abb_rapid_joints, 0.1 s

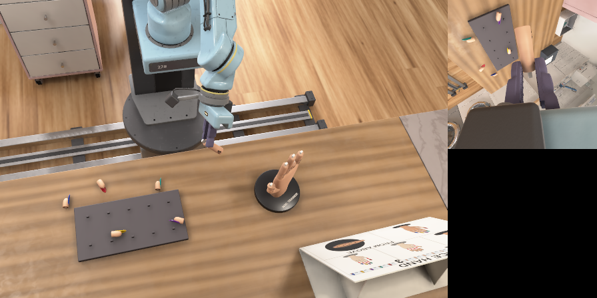R joints -21 24 -25 97 -17 31 -94, 659 -15 292, 55 -22 -80, 83 14 54, 15. Torso joints 500. Base. Camera 1141 -174 1129, -46 20 -87, 23 97 10
MoveAbsJ [-21.5,24.3,-24.8,96.7,-16.8,31.5,-94.3], vmax, fine, tool0;
g_MoveTo 15.3;
Set_torso [500.1];
Set_base [0.0,0.0,0.0];

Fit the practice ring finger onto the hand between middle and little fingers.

MoveAbsJ [-32.6,26.7,-30.9,91.2,-28.2,37.9,-91.1], vmax, fine, tool0;
g_MoveTo 0.0;
